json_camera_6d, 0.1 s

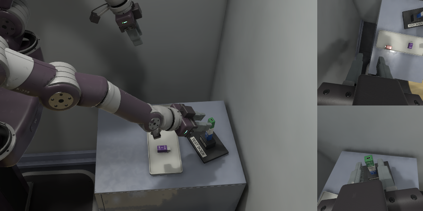R 142 51 1084, 77 8 63, 40 71 -58, 32. L -69 -221 1101, 31 55 78, 8 80 -60, 32. Base. Camera 1006, 1 -66 -75
{"right": {"position": [0.142, 0.051, 1.084], "rotation": [0.494, -0.702, -0.512, 0.404, 0.707, -0.580], "gripper": 0.032}, "left": {"position": [-0.069, -0.221, 1.101], "rotation": [0.948, -0.249, -0.200, 0.084, 0.797, -0.598], "gripper": 0.032}, "base": [0.000, 0.000, 0.000]}

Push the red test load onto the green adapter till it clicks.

{"right": {"position": [0.118, 0.054, 1.052], "rotation": [0.559, -0.654, -0.510, 0.351, 0.744, -0.568], "gripper": 0.032}, "left": {"position": [-0.065, -0.194, 1.112], "rotation": [0.957, -0.107, -0.271, -0.073, 0.812, -0.579], "gripper": 0.032}, "base": [0.000, 0.000, 0.000]}
